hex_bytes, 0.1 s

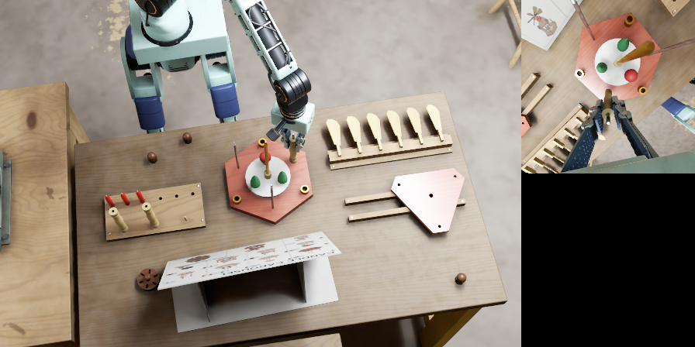R 20 1622 853, 1 100 0, -93 1 37, 18. Base. Camera 1747, -4 90 43, 100 4 0

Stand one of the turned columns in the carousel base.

800800800800800800C74800800800
